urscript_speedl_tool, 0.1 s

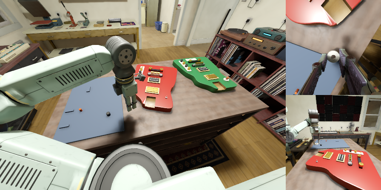R -64 366 272, 0 100 -1, 57 -1 -82, 30. Base. Head -14 48. Camera 466, 0 74 67, 100 0 0

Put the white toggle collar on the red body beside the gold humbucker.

speedl(in_tool([0.191, 0.020, 0.001, 0.03, -0.01, 0.72]), a=5)
rq_move(255)
set_base([0.000, 0.000, 0.00])
set_head([0.00, 0.00])
